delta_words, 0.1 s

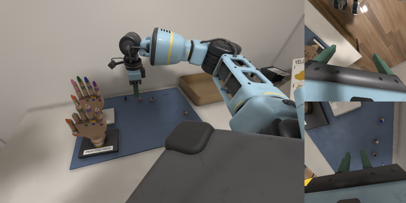R -75 336 467, 1 100 0, -19 0 98, 30. L -262 122 -102, 0 100 0, -61 0 -79, 110. Base. Head -52 40. Camera 488, 0 64 76, 100 0 0

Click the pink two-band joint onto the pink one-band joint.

R right 6 down 29 away 43 tipaway 0 L right 0
